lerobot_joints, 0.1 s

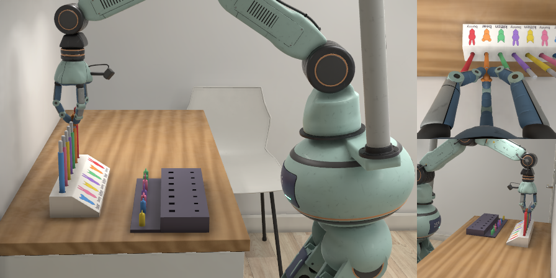R joints 7 41 66 1 64 -67, 609 -73 173, 1 0 -100, 50 86 0, 7, tips 0 -10 146, 9 6 146, -11 7 147. Torso joints 276. Base. Camera 414 1594 558, -9 -96 -26, -100 9 2
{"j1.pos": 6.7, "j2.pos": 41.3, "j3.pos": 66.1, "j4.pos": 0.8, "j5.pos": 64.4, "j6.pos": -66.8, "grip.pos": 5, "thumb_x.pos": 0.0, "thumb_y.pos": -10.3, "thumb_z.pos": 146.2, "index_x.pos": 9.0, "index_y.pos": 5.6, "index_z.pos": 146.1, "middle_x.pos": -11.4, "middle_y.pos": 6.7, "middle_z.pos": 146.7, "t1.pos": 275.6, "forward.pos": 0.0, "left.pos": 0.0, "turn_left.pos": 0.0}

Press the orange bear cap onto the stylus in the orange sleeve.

{"j1.pos": 6.7, "j2.pos": 42.1, "j3.pos": 66.5, "j4.pos": 0.8, "j5.pos": 63.1, "j6.pos": -66.8, "grip.pos": 0, "thumb_x.pos": -1.0, "thumb_y.pos": -0.2, "thumb_z.pos": 141.0, "index_x.pos": -4.9, "index_y.pos": -1.1, "index_z.pos": 137.8, "middle_x.pos": 5.5, "middle_y.pos": -2.4, "middle_z.pos": 136.7, "t1.pos": 275.6, "forward.pos": 0.0, "left.pos": 0.0, "turn_left.pos": 0.0}
